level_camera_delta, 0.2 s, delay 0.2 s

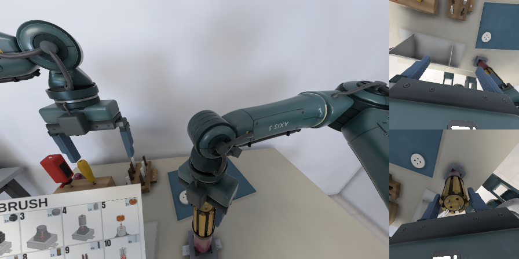R 23 314 174, -1 100 0, 80 0 -60, 64. L -214 198 236, 0 100 0, 99 0 15, 110. Base. Head -9 29. Camera 530, 0 49 87, 100 0 0

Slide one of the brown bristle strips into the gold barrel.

R501473500500500500500 L500500500 B500500500
